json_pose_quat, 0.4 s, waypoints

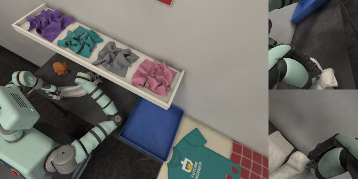R 620 -63 902, 14 0 -99, 99 0 14, 0, tips 11 38 102, 19 46 105, 3 48 105. L 385 81 906, 0 0 -100, -55 84 0, 0, tips 12 -41 101, 17 -45 105, 4 -45 104. Base. Camera 230 -444 1776, 45 12 -89, 46 -88 12
{"right": {"position": [0.620, -0.063, 0.902], "rotation": [0.048, 0.704, 0.707, 0.049], "gripper": 0.000, "thumb": [0.011, 0.038, 0.102], "index": [0.019, 0.046, 0.105], "middle": [0.003, 0.048, 0.105]}, "left": {"position": [0.385, 0.081, 0.906], "rotation": [0.002, 0.286, -0.958, 0.001], "gripper": 0.000, "thumb": [0.012, -0.041, 0.101], "index": [0.017, -0.045, 0.105], "middle": [0.004, -0.045, 0.104]}, "base": [0.000, 0.000, 0.000]}

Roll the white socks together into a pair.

{"right": {"position": [0.620, -0.062, 0.903], "rotation": [0.046, 0.705, 0.707, 0.047], "thumb": [0.017, 0.060, 0.090], "index": [0.016, 0.028, 0.096], "middle": [0.004, 0.038, 0.100]}, "left": {"position": [0.385, 0.082, 0.906], "rotation": [0.003, 0.286, -0.958, 0.002], "thumb": [0.014, -0.049, 0.097], "index": [0.017, -0.036, 0.100], "middle": [0.003, -0.042, 0.103]}}
